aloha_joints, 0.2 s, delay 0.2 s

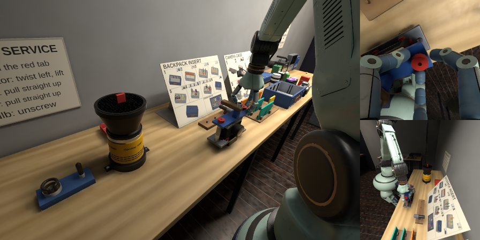R joints 50 24 104 9 46 90, 303 -372 959, 1 0 -100, -83 -55 -1, 36, tips 0 -26 147, 22 13 146, -22 13 146. Torso joints 270. Base. Camera 35 284 1278, 59 -60 -53, -68 -73 7
[0.874, 0.425, 1.813, 0.160, 0.808, 1.575, 0.25, 0.000, -0.026, 0.147, 0.022, 0.013, 0.146, -0.022, 0.013, 0.146, 0.270, 0.000, 0.000, 0.000]

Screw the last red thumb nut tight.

[0.876, 0.429, 1.807, 0.166, 0.818, 0.670, 0.25, 0.000, -0.026, 0.147, 0.023, 0.013, 0.146, -0.022, 0.013, 0.146, 0.270, 0.000, 0.000, 0.000]
